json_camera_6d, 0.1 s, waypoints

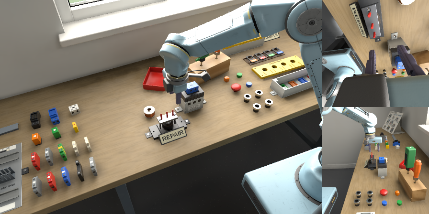R 57 -25 849, 6 70 71, -37 -65 67, 46. Base. Camera 727, -6 -70 -71
{"arm": {"position": [0.057, -0.025, 0.849], "rotation": [-0.926, 0.303, -0.224, -0.373, -0.646, 0.666], "gripper": 0.046}, "base": [0.000, 0.000, 0.000]}

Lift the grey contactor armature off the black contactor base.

{"arm": {"position": [0.029, 0.011, 0.842], "rotation": [-0.922, 0.311, -0.230, -0.382, -0.639, 0.668], "gripper": 0.046}, "base": [0.000, 0.001, 0.000]}
